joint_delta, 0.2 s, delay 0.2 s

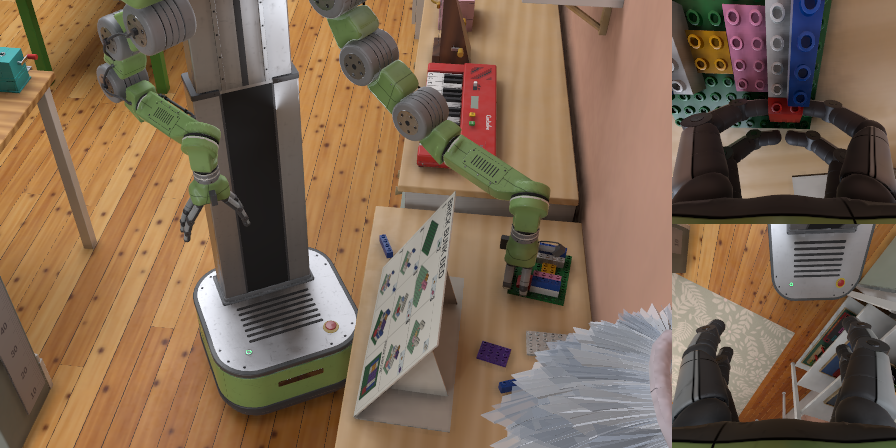R joints -23 -60 22 131 37 -112 -31, 159 -165 782, 0 0 -100, 0 100 0, 126, tips 18 -74 147, 18 74 147, -18 74 147, -18 -74 147. L joints 27 30 18 32 151 95 -95, 558 442 728, 2 2 -100, 77 -63 1, 27, tips 19 22 130, 18 -20 130, -18 -10 128, -18 10 128. Torso joints 709. Base. Camera 1611 -382 2109, -69 25 -68, 36 93 -2

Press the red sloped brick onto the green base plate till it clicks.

Rt500500500r500500500 L500503498497501501498506t500503499i500497499m500495500r500505501 B500500500
